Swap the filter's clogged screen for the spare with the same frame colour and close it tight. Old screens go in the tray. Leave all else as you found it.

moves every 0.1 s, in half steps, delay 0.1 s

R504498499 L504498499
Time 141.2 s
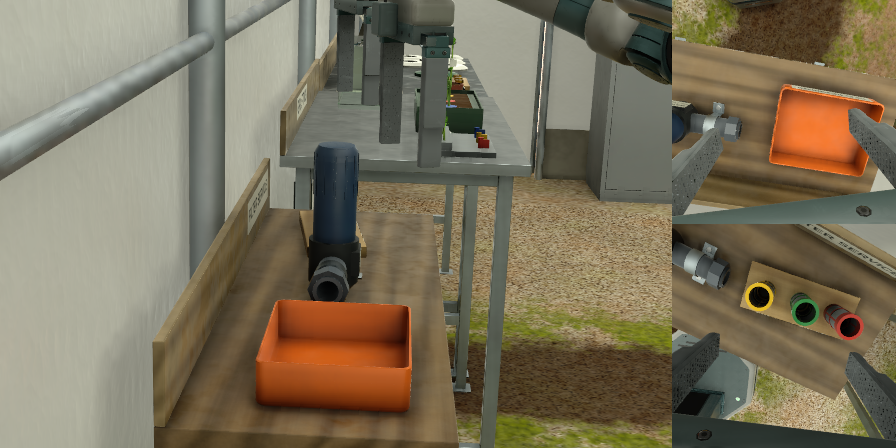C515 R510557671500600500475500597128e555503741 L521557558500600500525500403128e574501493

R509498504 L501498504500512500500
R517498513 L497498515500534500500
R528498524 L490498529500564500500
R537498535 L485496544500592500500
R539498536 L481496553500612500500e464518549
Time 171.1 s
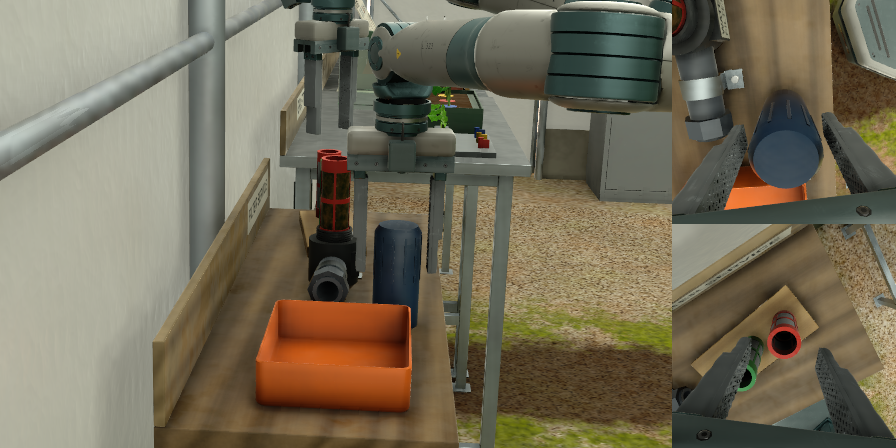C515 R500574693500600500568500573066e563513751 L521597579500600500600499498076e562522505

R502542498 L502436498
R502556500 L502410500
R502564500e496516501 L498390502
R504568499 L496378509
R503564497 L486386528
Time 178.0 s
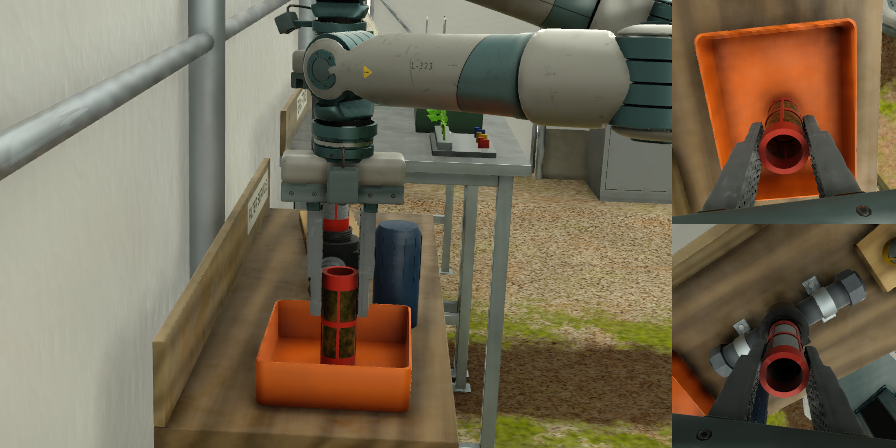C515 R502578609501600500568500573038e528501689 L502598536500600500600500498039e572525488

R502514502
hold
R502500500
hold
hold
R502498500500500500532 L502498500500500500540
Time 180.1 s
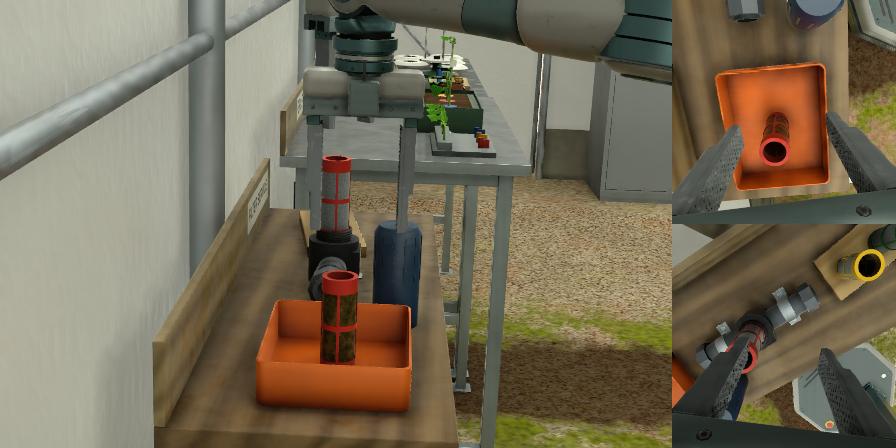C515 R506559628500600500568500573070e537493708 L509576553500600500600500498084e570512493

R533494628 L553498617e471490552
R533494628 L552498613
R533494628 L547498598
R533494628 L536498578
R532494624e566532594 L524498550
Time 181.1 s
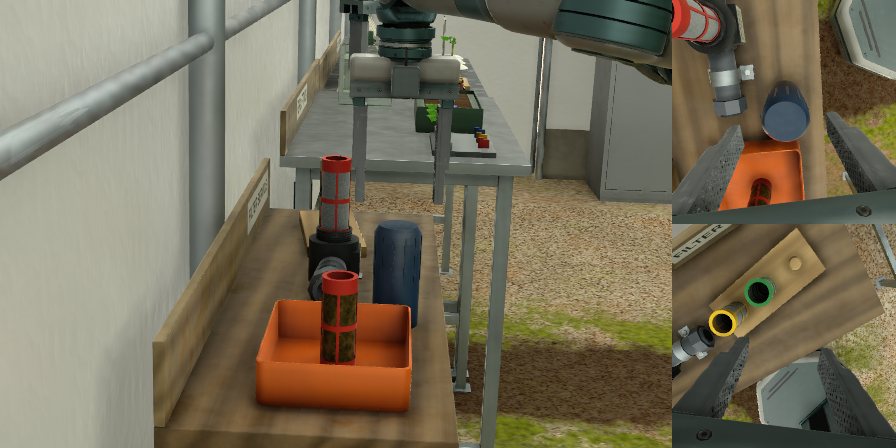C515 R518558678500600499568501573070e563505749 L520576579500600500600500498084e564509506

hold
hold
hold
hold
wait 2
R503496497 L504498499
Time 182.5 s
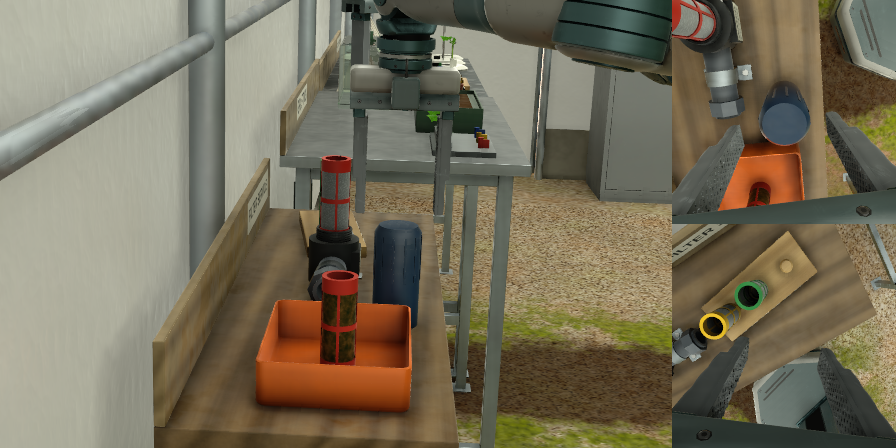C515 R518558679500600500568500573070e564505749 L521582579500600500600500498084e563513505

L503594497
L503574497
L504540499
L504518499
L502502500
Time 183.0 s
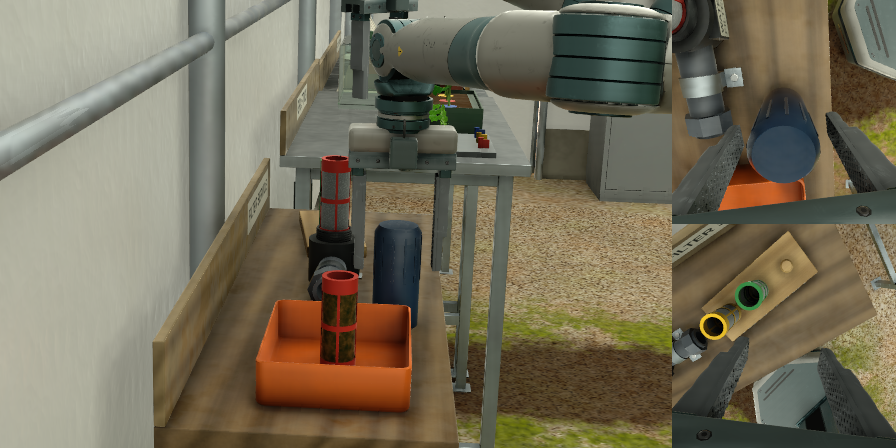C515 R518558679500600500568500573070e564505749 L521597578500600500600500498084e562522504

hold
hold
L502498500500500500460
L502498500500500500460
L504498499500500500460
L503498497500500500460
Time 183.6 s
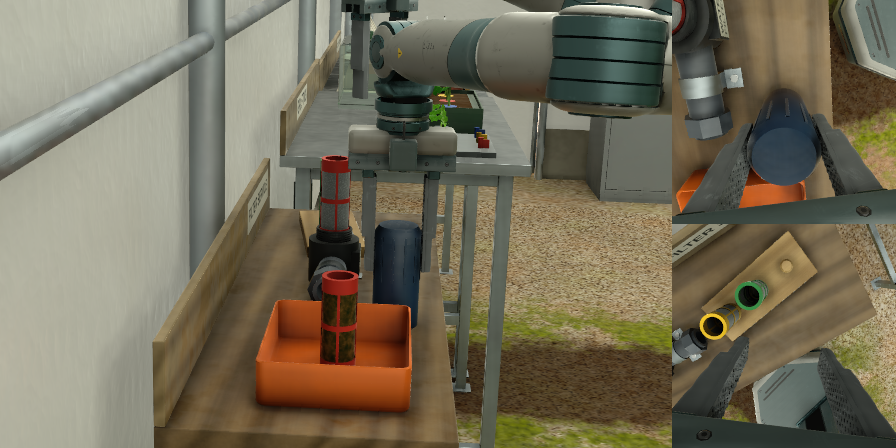C515 R518558679500600500568500573070e564505749 L521597578500600500600500498058e562522505

L503494497500500500490
L502478498500498500490e500486502
L502454500500496502490e502472502
L502422500500494502500e505452503
L504398499500492500500e507442505
L502380500500490500500e508436508
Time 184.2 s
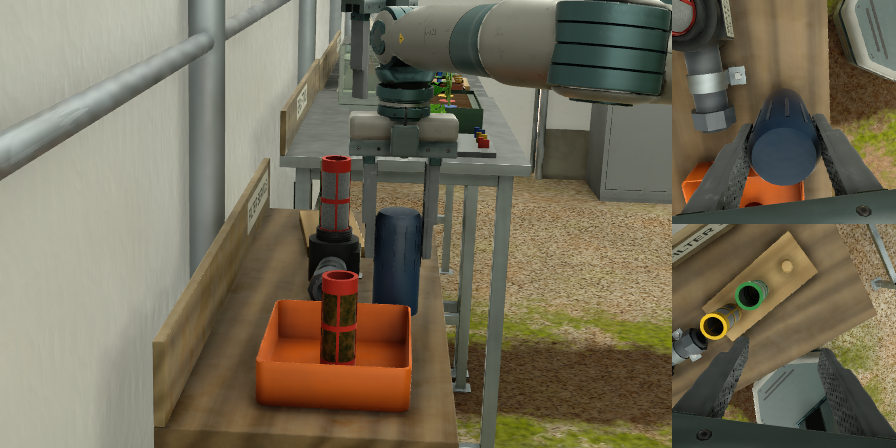C515 R518558679500600500568500573070e564505749 L521589578500600500600500500058e563515504

L502374500500490500500e510432510
L500372500500490500500e511430514
L498372502500488500500e511430520
L494374512500486500500e508430533
L489378523500486500500
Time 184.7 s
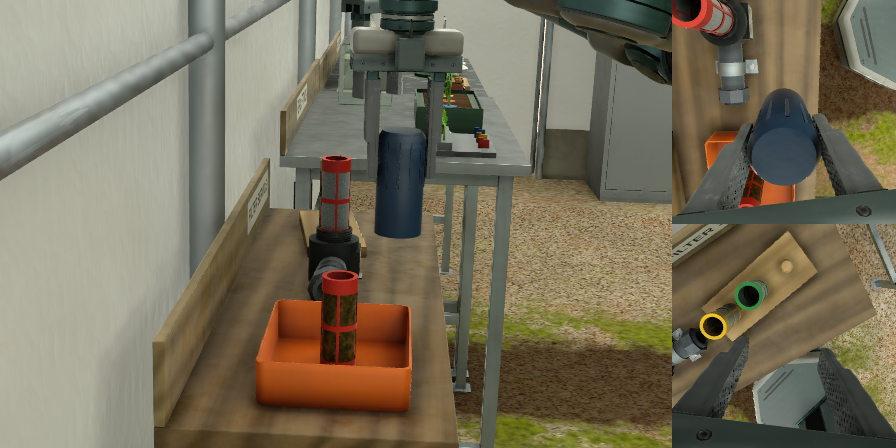C515 R518558679500600500568500573070e564505749 L520562579500600500600500508058e566500508

L477390542500486500500
L465406561500486500500e493430594
L451434581500484500500e485442614
L441458593498484502500e480464628
L440482598500486502500e472494631
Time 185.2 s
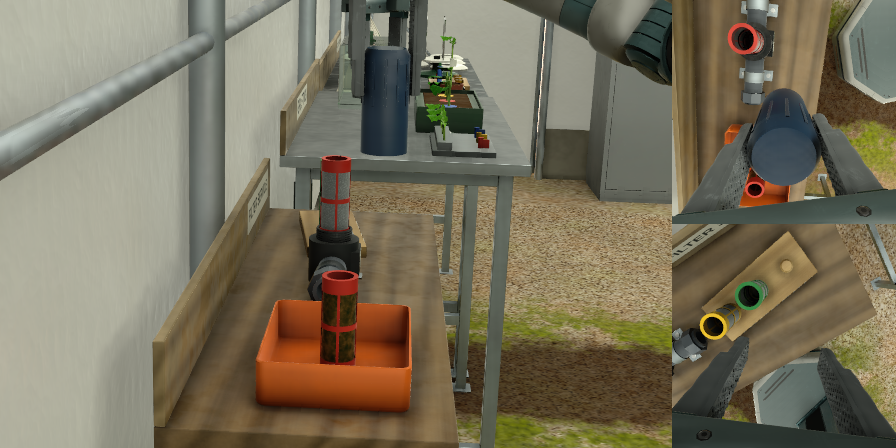C515 R518557679500600500568500573070e564505749 L513541591501600500598499520058e564487527

L441494593500488502500
L454498576500490502500
L467500555
L482500529501496504500
L494500512
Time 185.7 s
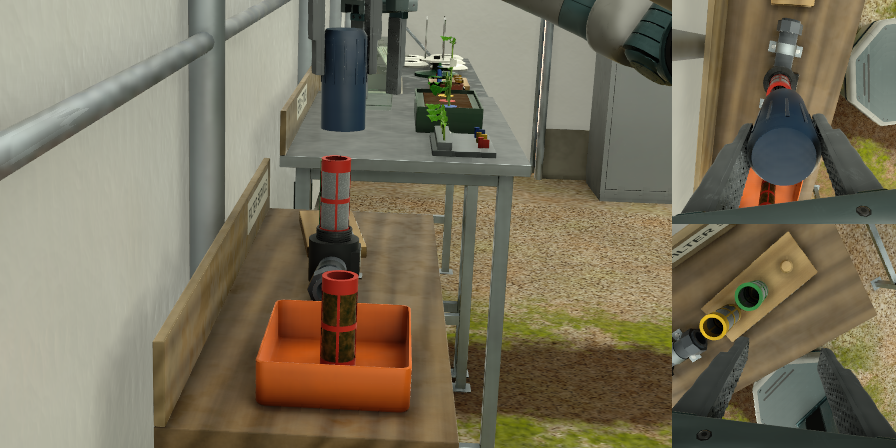C515 R518558679500600500568500573070e564505749 L502540608501600500596499527058e560488548

hold
hold
hold
L504520499
L503546497
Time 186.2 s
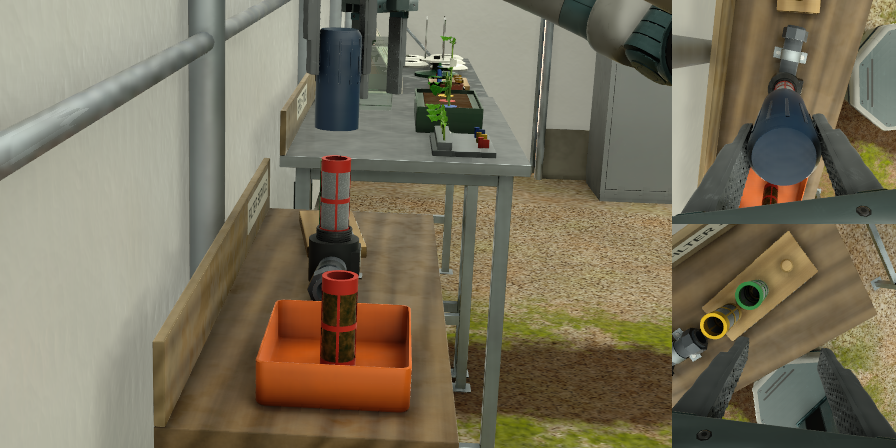C515 R518558679500600500568500573070e564505749 L501541609500600500596500528058e560489548

L505582497
L503606495e479554480
L503622497e478560483
L504622499
L504602499
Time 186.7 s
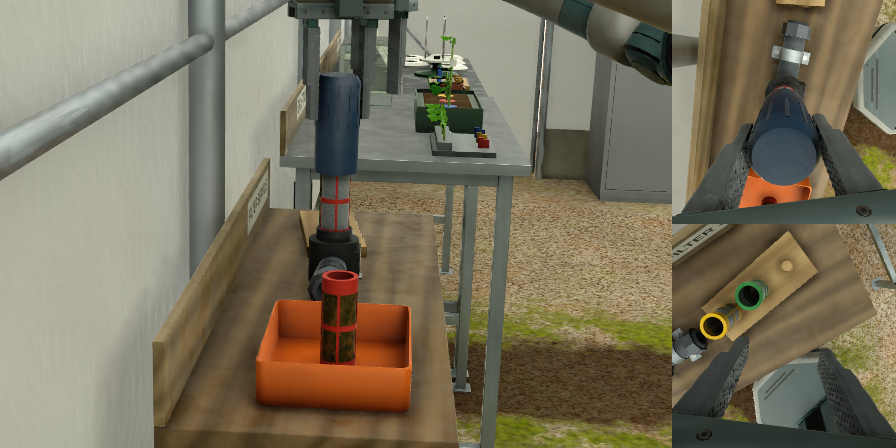C515 R518558679500600500568500573070e564505749 L501561609500600500596500528058e556499543

L504578499
L503550497
L503534497500504500500
L503516497500522500500
L502506500500546500500
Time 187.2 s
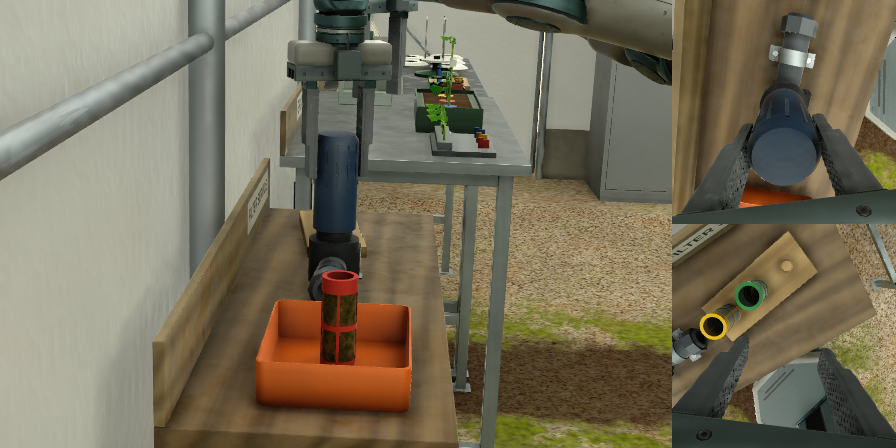C515 R518558679500600500568500573070e564505749 L502576609500600500596500526058e554506541

L502500500500582500500e497512505
L502500500500612500500
L502500500500630500500
L502500500500636500500e495522505
L502500500500638500500
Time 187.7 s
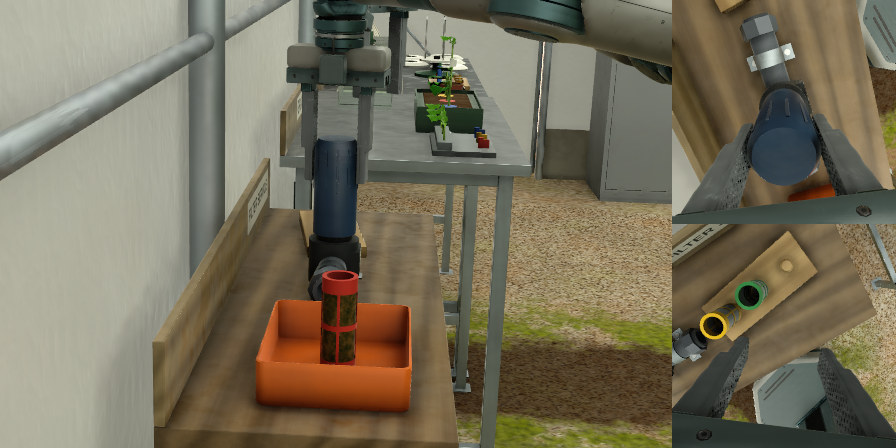C515 R518558679500600500568500573070e564505749 L502576609500600500591500458058e554509541

L502500500500638500500
L502500500500638500500e497518505
L502500500500638500500
L502500500500640500500
L502500500500640500500e497514505
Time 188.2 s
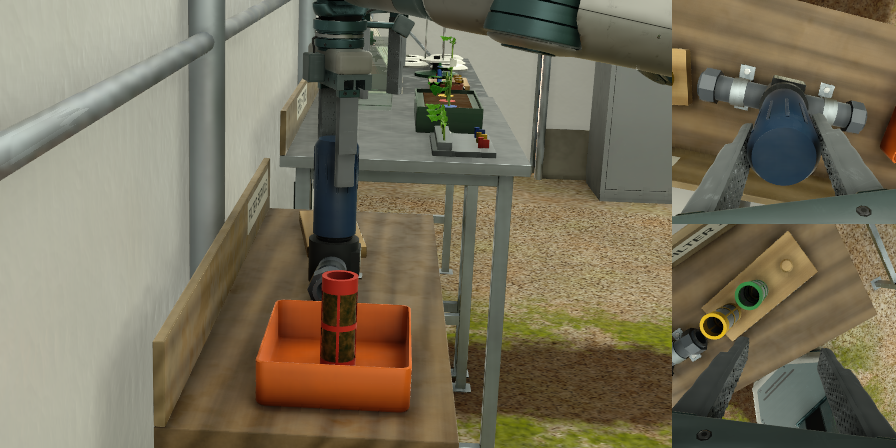C515 R518558679500600500568500573070e564505749 L501576609500600500510500400058e553513541

L502500500500638500500
L502500500500638500500
L502500502500638500500e497514507
L502500502500638500500
L502498502500638500500
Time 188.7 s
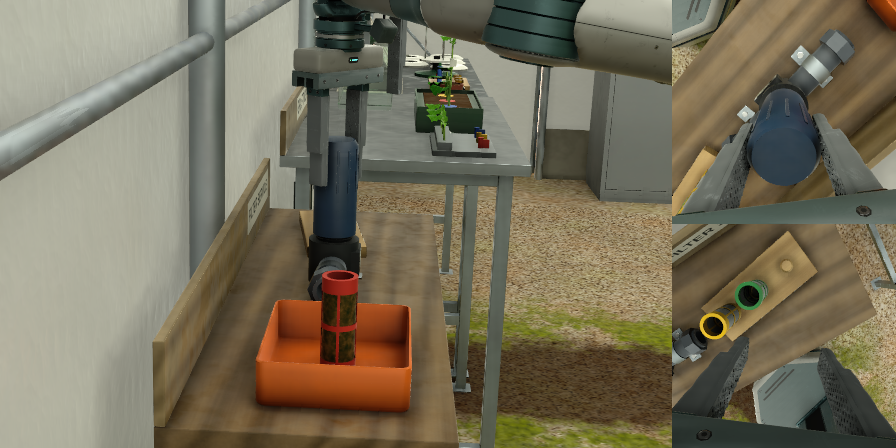C515 R518558679500600500568500573070e564505749 L501576609500600500419500441058e553515541

L502498502500638500500e497512507
L502498502500640500500
L502498500500640500500
L504498499500640500500e497508507
L504498499500638500500
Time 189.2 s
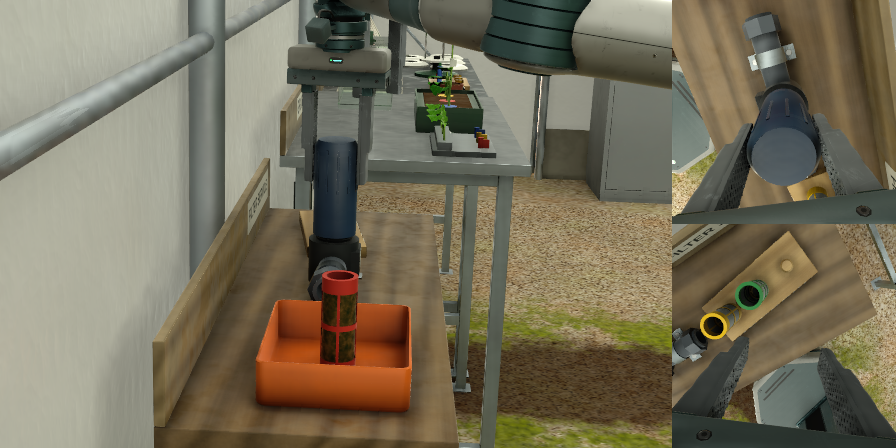C515 R518558679500600500568500573070e564505749 L502576609500600500408500540058e552518541

L504498499500638500500
L504498499500638500500e497508507
L504498499500638500500
L504498499500638500500
L504498499500634500500e497510507
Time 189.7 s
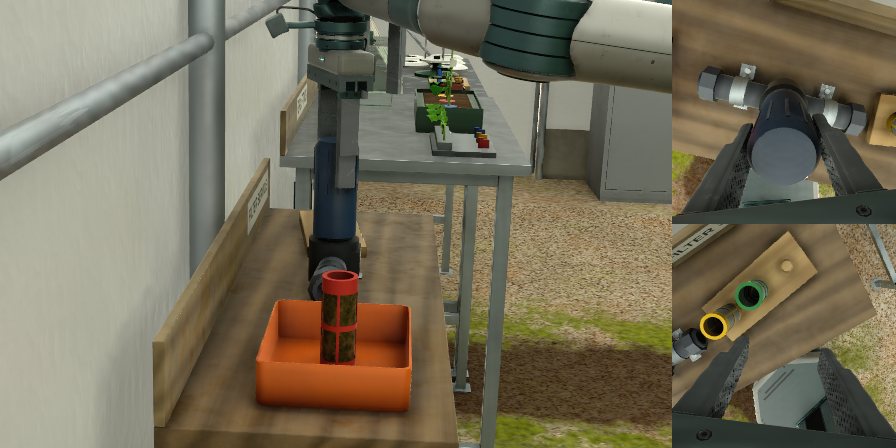C515 R518557679500600500568500573070e564505749 L502577609500600500488500599058e552519541

L504498499500622500500
L504498499500584500500
L504498499500544500500
hold
hold
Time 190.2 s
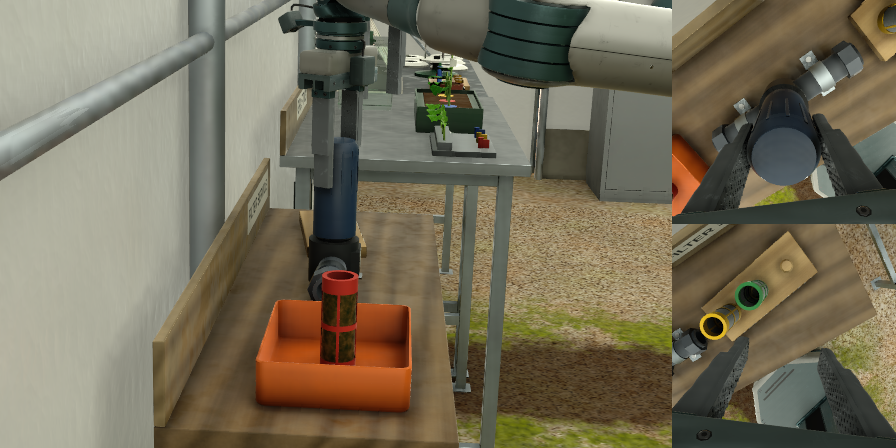C515 R518558679500600500568500573070e564505749 L502577609500600500553500585058e552520541

hold
L502498500500482500515
L502498500500460500500e500496508
L502498500500424500500
L502498498500392500500
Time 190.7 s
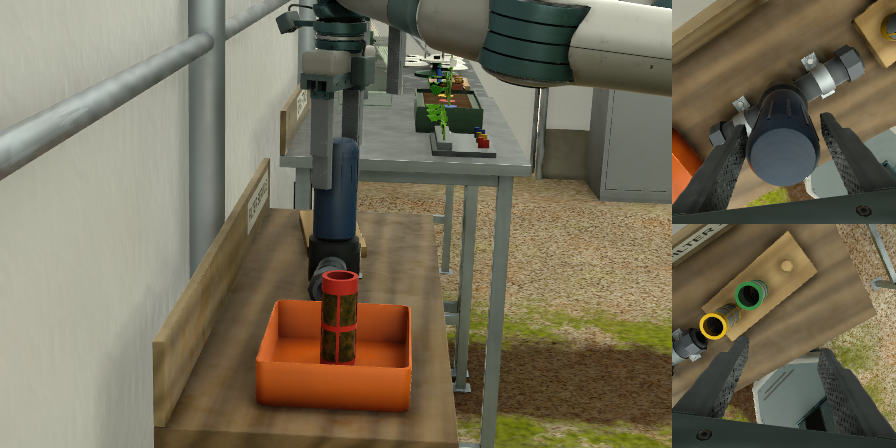C515 R518558679500600500568500573070e564505749 L502577609500600500535500594073e552519541

L502498498500372500500e499496506
L502498498500364500500
L503498497500362500500
L503498497500362500500e499492506
L503498497500362500500
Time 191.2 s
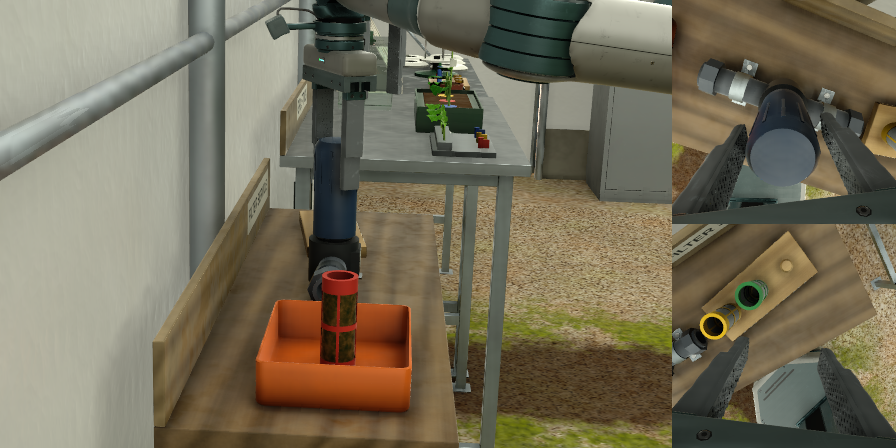C515 R518558679500600500568500573070e564505749 L502577609500600500440500580073e552519541

L502496498500362500500
L504498499500362500500e499496506
L504498499500362500500
L504498499500362500500e500490508
L502498500500362500500
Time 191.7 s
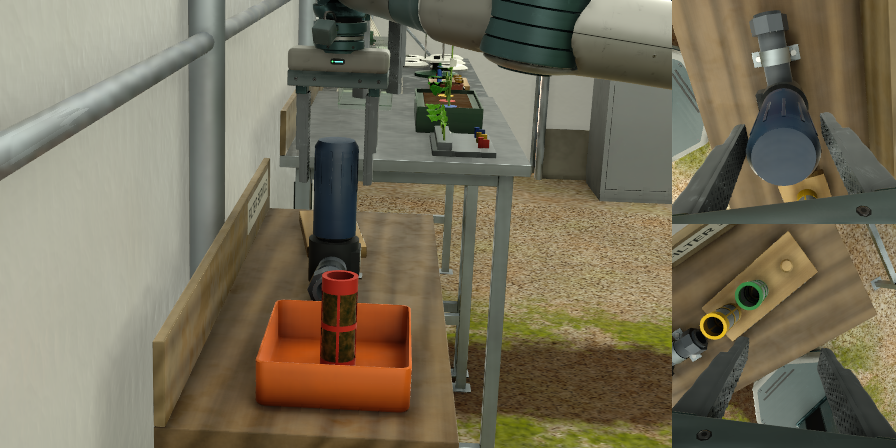C515 R518558679500600500568500573070e564505749 L502577609500600500401500490073e552517541

L502498498500362500500
L502498500500362500500e500488510
L503498497500362500500
L503496497500360500500
L504498499500362500500
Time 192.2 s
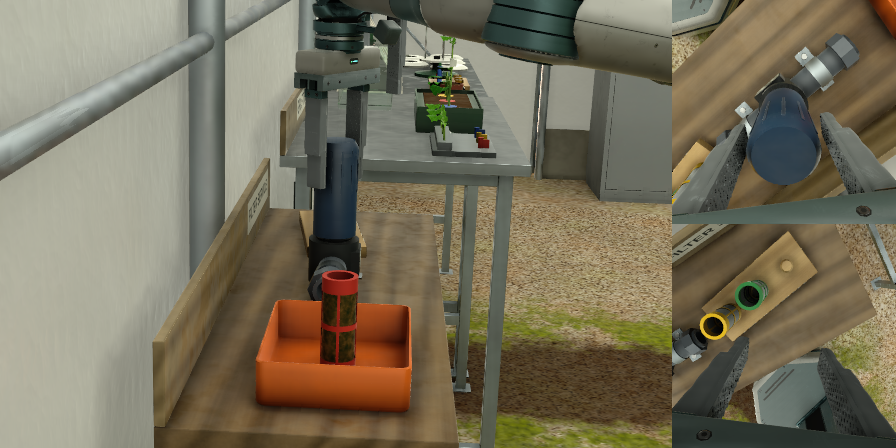C515 R518558679500600500568500573070e564505749 L501577609500600500458500409073e553514541

L504498499500362500500e501492506
L502498500500362500500
L502496498500364500500
L503498497500378500500e503490503
L503498497500398502500
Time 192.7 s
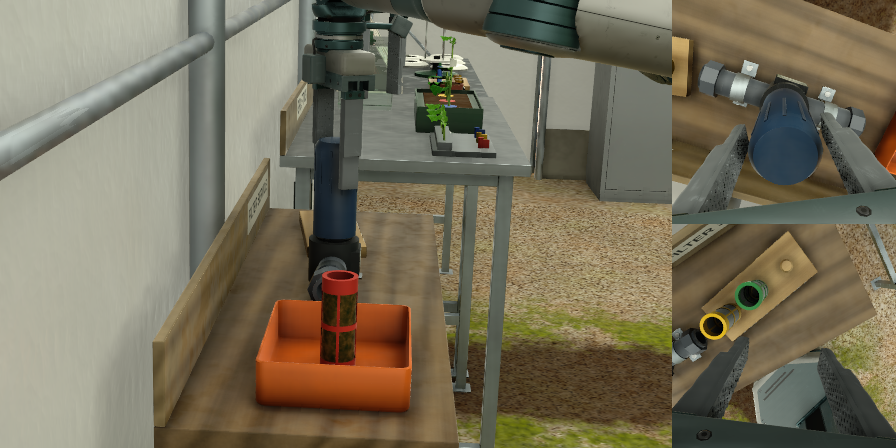C515 R518558679500600500568500573070e564505749 L501577609500600500555499417073e553512542

L504498499500434502500
hold
hold
hold
hold
L502498498500522500460
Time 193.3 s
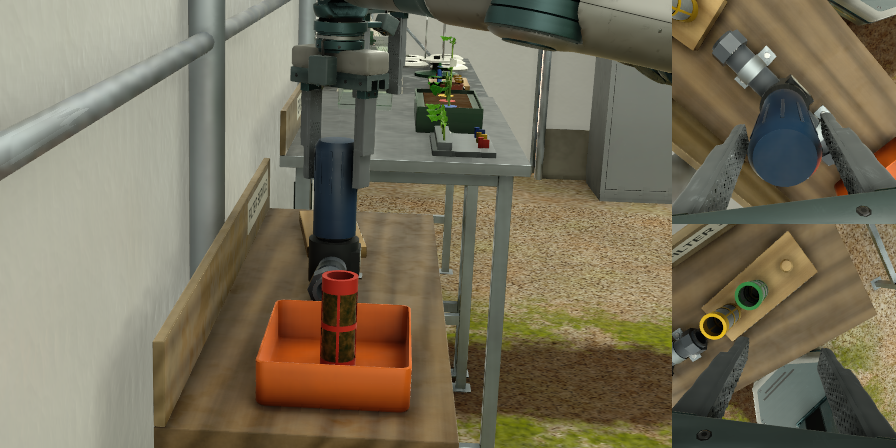C515 R518558679500600500568500573070e564505749 L502577609500600500577500436073e553510541

L503498497500546500460
L503498497500584500460e497512505
L502498500500612500490
L502498500500630500490e497514505
L502498500500636500490
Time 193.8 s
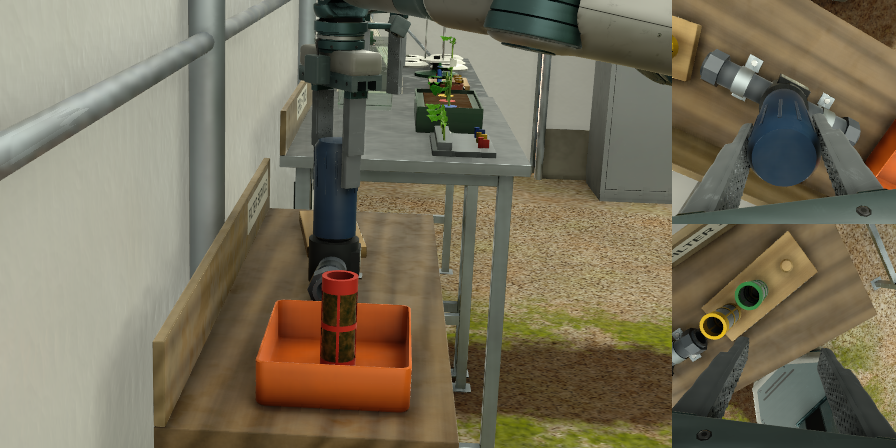C515 R518558679500600500568500573070e564505749 L502577609500600500536500407058e553512541

L502498500500638500500
L502498500500638500500e495516507
L502498500500638500500
L502498500500638500500e496510509
L502498500500640498500
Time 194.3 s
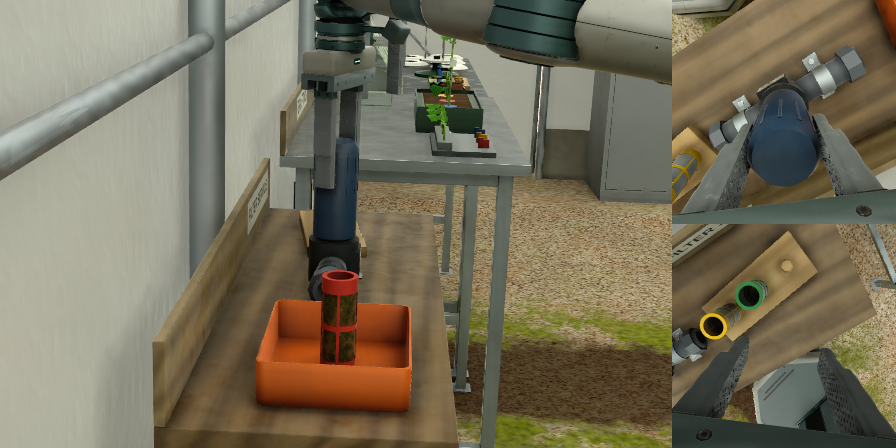C515 R518558679500600500568500573070e564505749 L502577609500600500438500421058e553515540

L502498500500640500500
L502498500500638500500e497512507
L502498500500638500500
L502498500500638500500
L502498500500638500500e498508509
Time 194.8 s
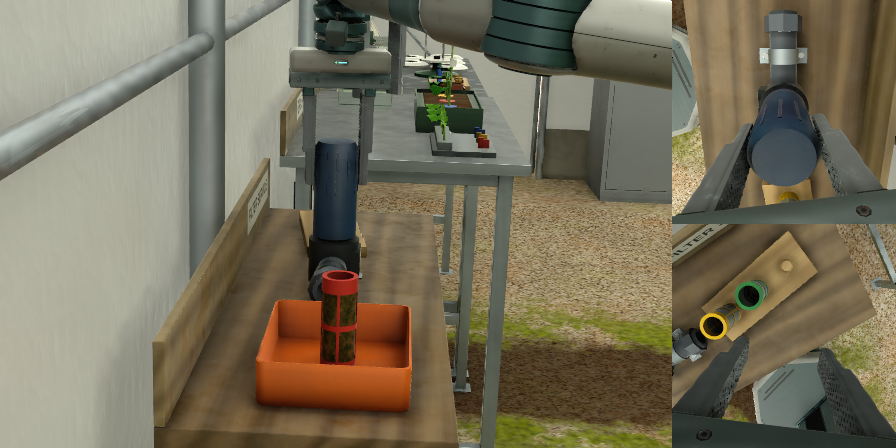C515 R518558679500600500568500573070e564505749 L502577609500600500401500513058e552518540

L502498500500638500500
L502498500500638500500
L502498500500638500500e498506509
L502498500500640500500
L502498500500640500500
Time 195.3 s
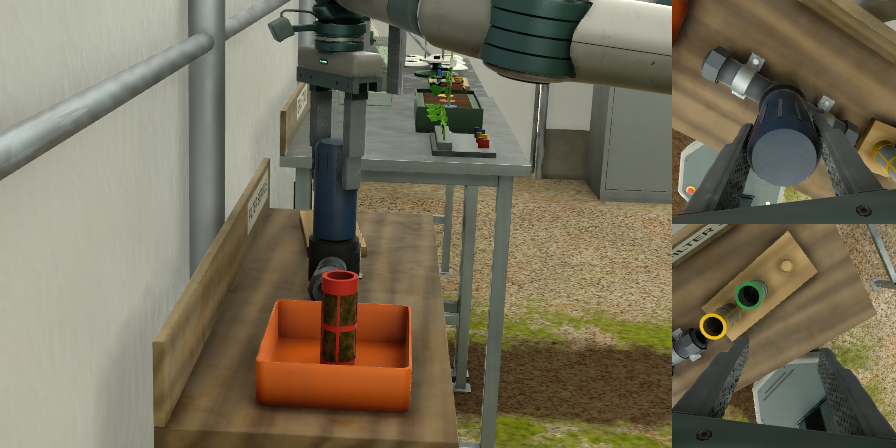C515 R518557679500600500568500573070e564505749 L501577609500600500461500592058e552519541

L502498500500638500500
L502498500500632500500e501504504
L502498500500620500500
L502498500500582500500
L502498500500542500500
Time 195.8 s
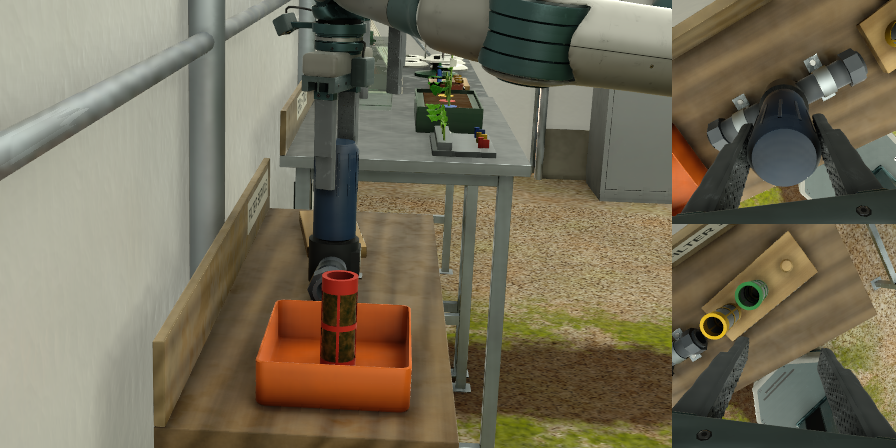C515 R518557679500600500568500573070e564505749 L501577609500600500555500584058e552520541

hold
hold
hold
L504498499500478500515
L504498499500452500500
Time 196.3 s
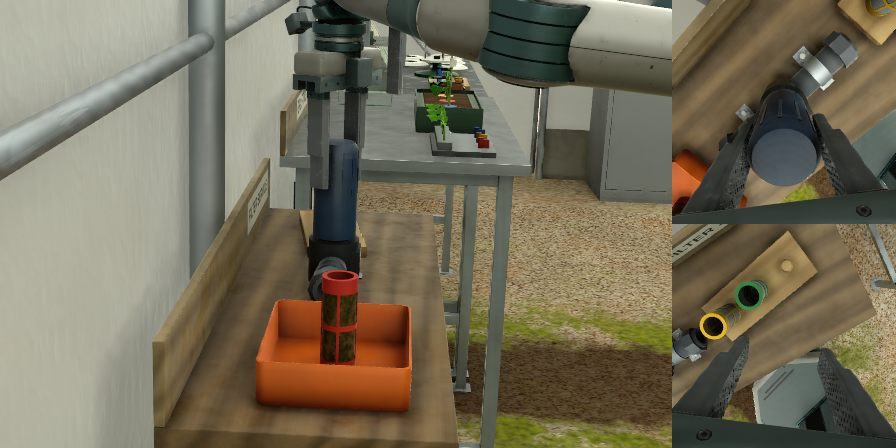C515 R518558679500600500568500573070e564505749 L501577609500600500562500579059e552520541

L504498499500414500500
L503498497500386500500e500496502
L503498497500368500500
L503498497500362500500
L503498497498362500500e501494506
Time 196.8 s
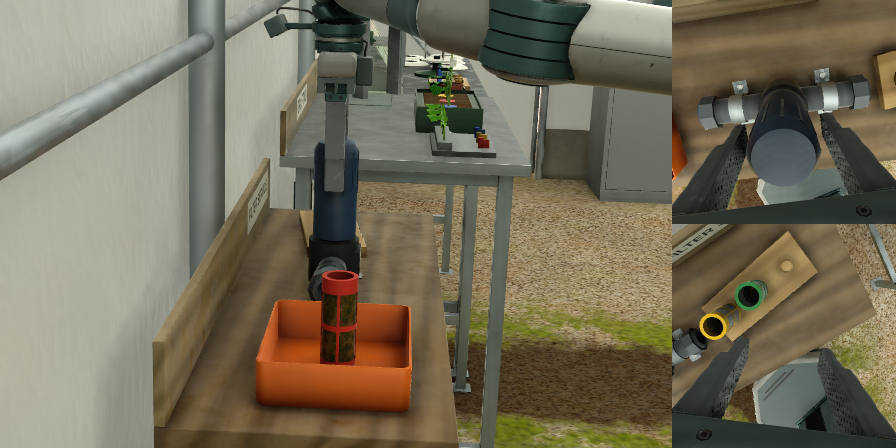C515 R518558679500600500568500573070e564505749 L502577609500600500486500599073e552519541

L502498498498362500500
L502498500498362500500
L502496500500362502500e501492504
L504498499500362502500
L503498497500362500500
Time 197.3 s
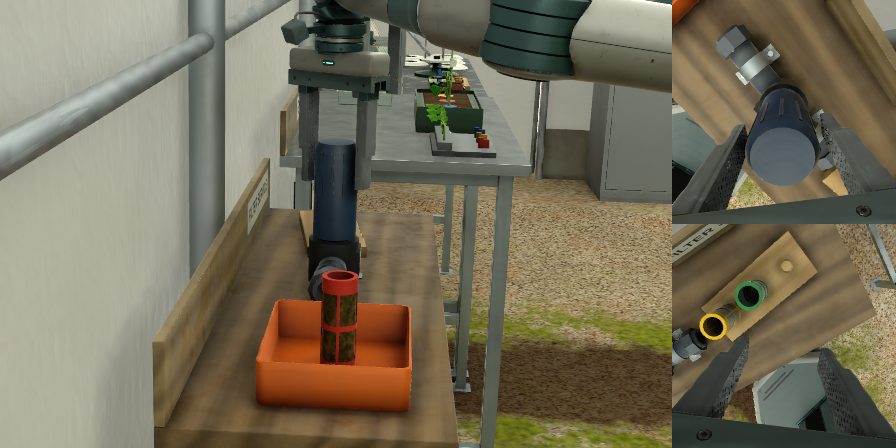C515 R518558679500600500568500573070e564505749 L501577609500600500408500538073e552517541

L503498497500362500500e499496506
L502498500500362500500
L502498500500362500500e501488506
L504498499500362500500
L503496497500362500500
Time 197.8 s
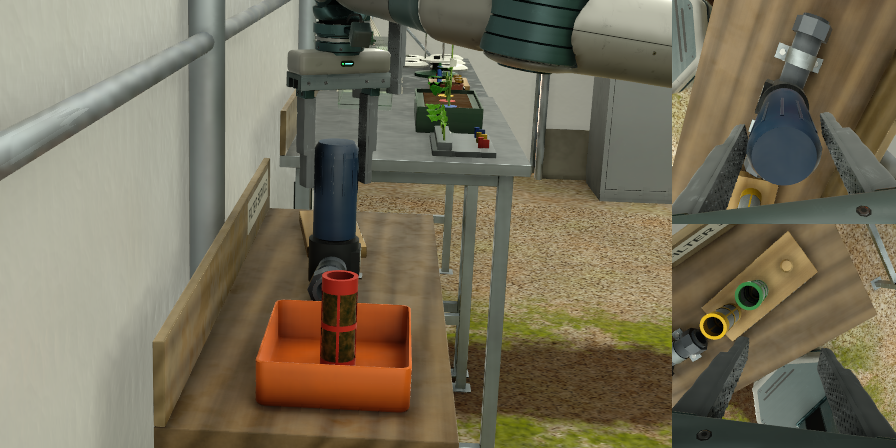C515 R518558679500600500568500573070e564505749 L502577609500600500420500440073e553516541

L503496497500362500500e501490506
L502498498500362500500
L502498498500362502500
L504498499500362500500e501492506
L504498499500362502500
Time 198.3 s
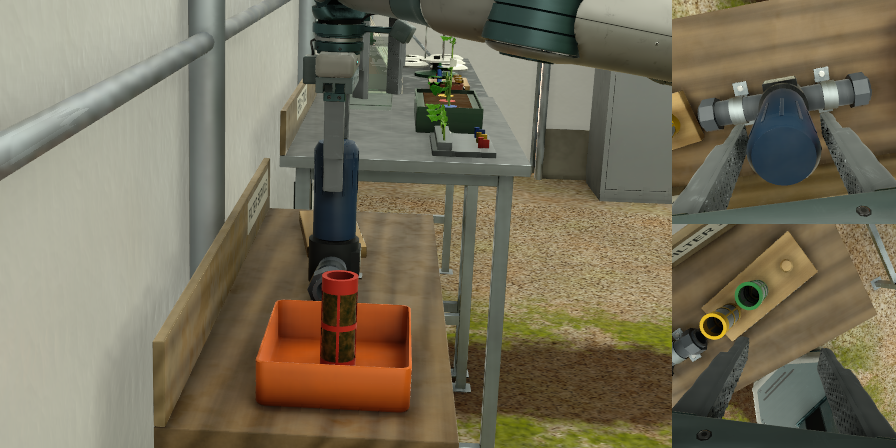C515 R518558679500600500568500573070e564505749 L502577609500600500511500401073e553513541

L504498499500366500500
L504498499500376500500e501492506
L504498499502414500500
hold
hold
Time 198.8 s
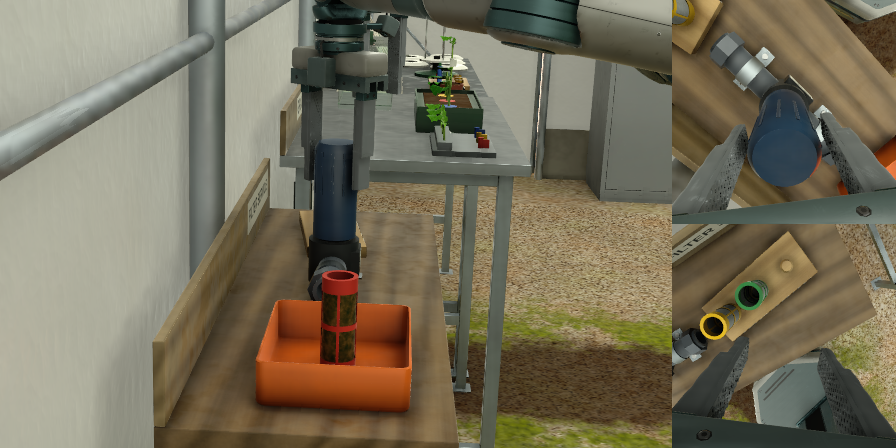C515 R518558679500600500568500573070e564505749 L502577609500600500578500437073e553511541

L502498498500498500500
hold
hold
L504498499500522500460
L504498499500548502460
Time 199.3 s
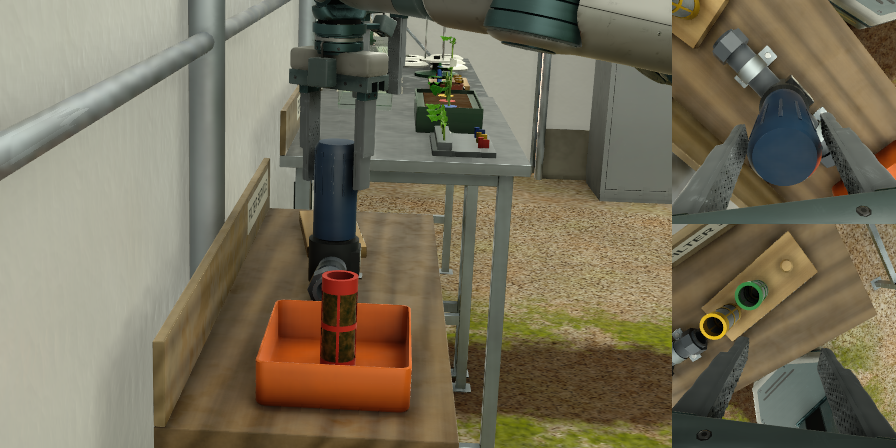C515 R518558679500600500568500573070e564505749 L502577609500600500577500436066e553511541

L504498499500586502460e497508505
L502498500500614500490
L502498500500630500490
L502498500500636500490e498518502
L502498500500638500500
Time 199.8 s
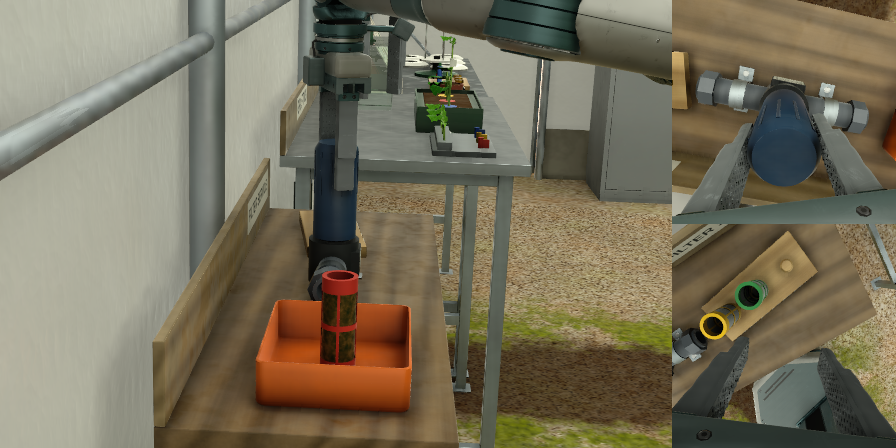C515 R518558679500600500568500573070e564505749 L502577609500600500508500400058e553514541

L502498500500638500500e498514502
L502498500500638500500
L502498500500638500500e499510504
L502498500500640500500
L502498500500640500500
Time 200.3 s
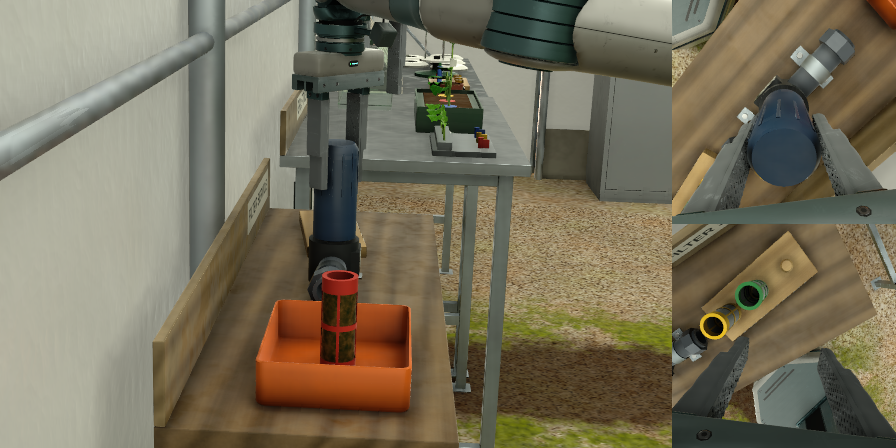C515 R518558679500600500568500573070e564505749 L502577609500600500418500443058e553516541

L502498500500638500500e497508507
L502498500500638500500
L504498499500638500500
L504498499500638500500
L504498499500638500500e497508507
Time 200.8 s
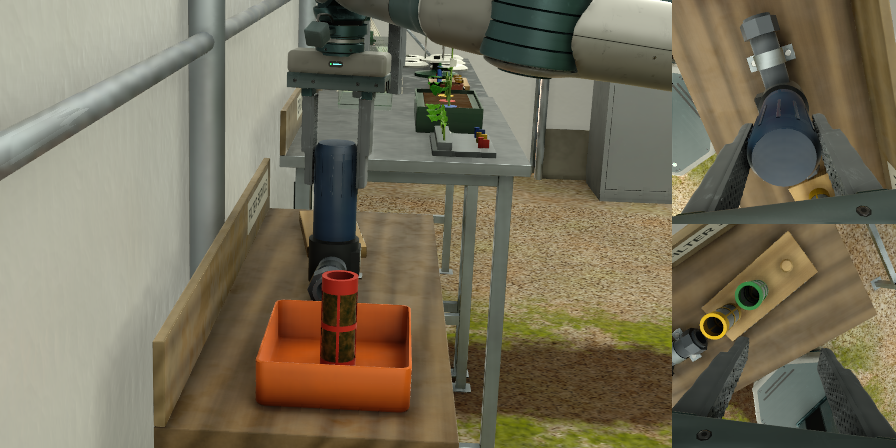C515 R518558679500600500568500573070e564505749 L501578609500600500409500541058e552518540

L504498499500638500500
L504498499500640500500
L504498499500640500500e497510507
L504498499500638500500
L504498499500638500500
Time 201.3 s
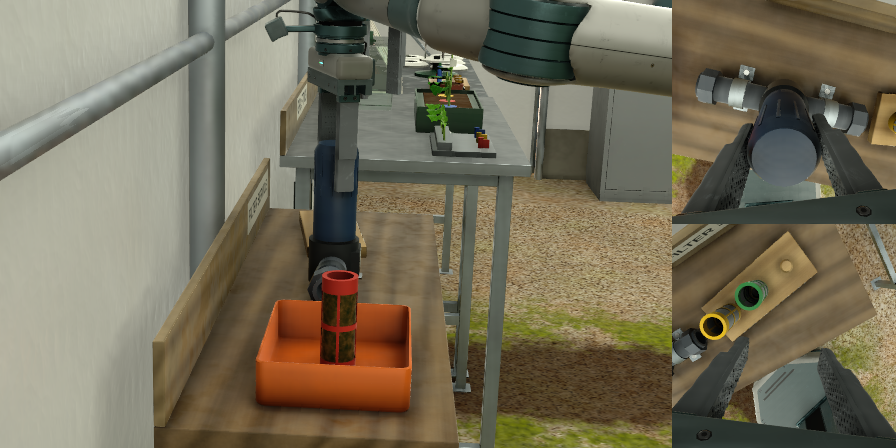C515 R518557679500600500568500573070e564505749 L501578609500600500490500599058e552520540

L504498499500634500500e498504509
L504498499500624500500
L504498499500584500500
L504498499500544500500
hold
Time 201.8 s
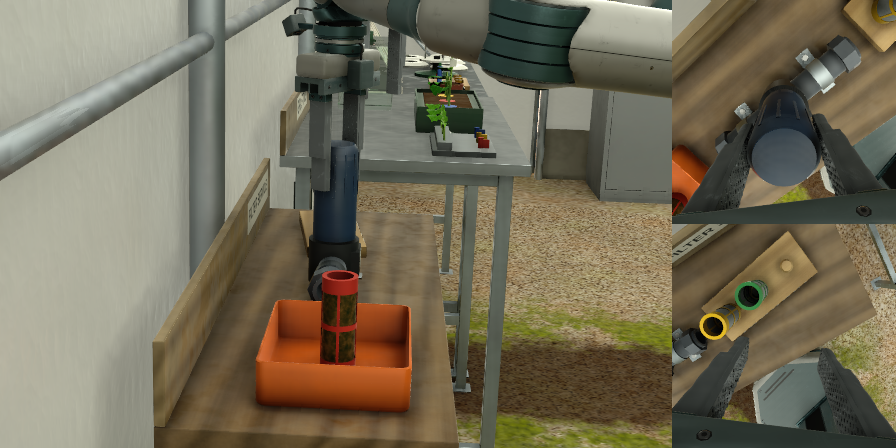C515 R518558679500600500568500573070e564505749 L501578609500600500562500578058e552520541

hold
hold
L504498499500486500515
L503498497500466500500
L502498498500428500500
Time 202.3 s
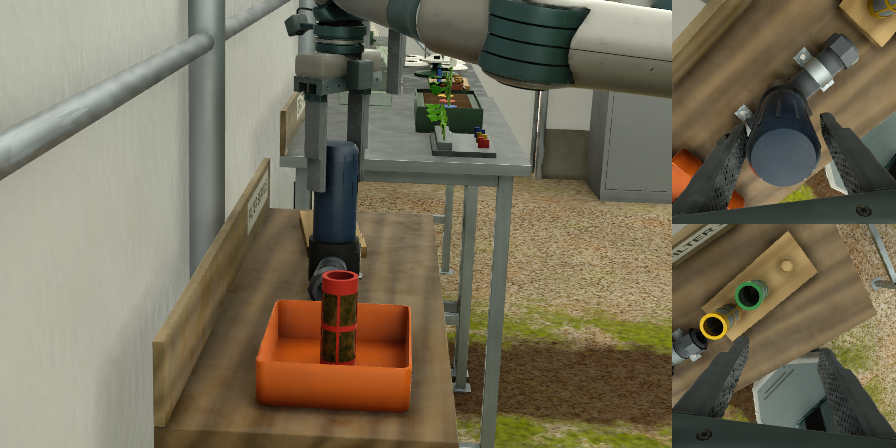C515 R518558679500600500568500573070e564505749 L502578609500600500557500582073e552521541

L502498498500396500500e499494506
L502498498500374500500
L502498500500368500500
L503498497500366500500
L503498497500364500500e499494506
